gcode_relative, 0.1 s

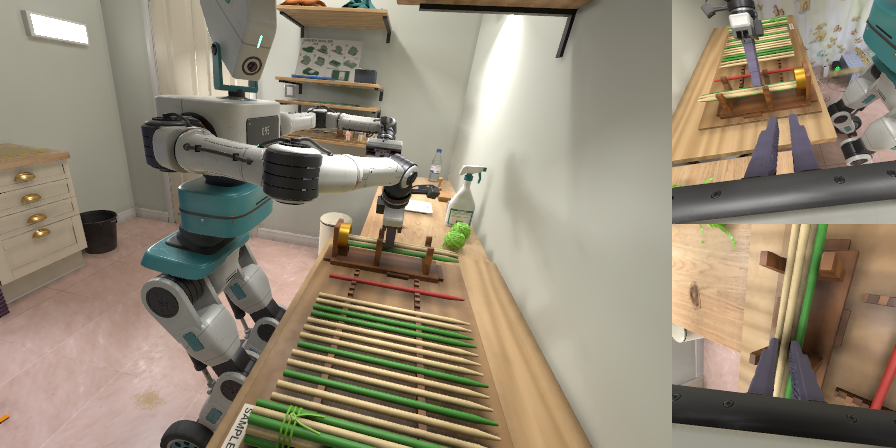R 511 31 99, 2 50 -87, 0 -87 -50, 17. L 441 282 217, -2 -82 -58, -100 3 0, 16. Base. Camera 495 -810 467, -16 91 -38, 98 20 8

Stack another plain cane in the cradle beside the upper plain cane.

T1 G91 G1 X0.3 Y-15.7 Z2.9 A-0.9 B0.3 C-0.1 S13.6
